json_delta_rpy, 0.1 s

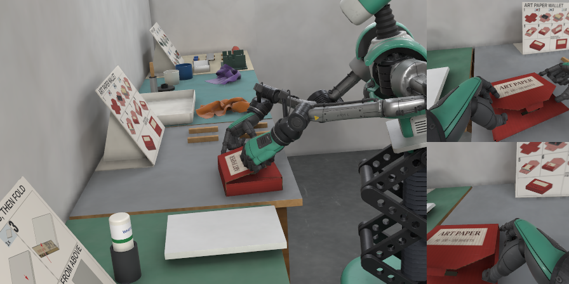R 529 178 44, -13 65 -75, 99 6 -11, 69, tips 16 -10 122, 15 104 124, 6 44 75, -10 40 66, -21 39 59. L 448 356 77, 12 -57 -82, -96 -29 6, 24, tips 15 -19 125, 15 -73 125, 6 -44 74, -10 -40 66, -21 -39 60. Base. Camera 236 1759 618, 22 -92 -31, -98 -20 -8

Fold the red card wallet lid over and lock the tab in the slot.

{"right": {"grip": 0.69, "thumb": {"thumb_x": -1.0, "thumb_y": 0.3, "thumb_z": -0.2}}, "left": {"position": {"x": 3.1, "y": 1.0, "z": -2.6}, "rotation": {"roll": 0.1, "pitch": -0.7, "yaw": 0.1}, "grip": 0.26}}
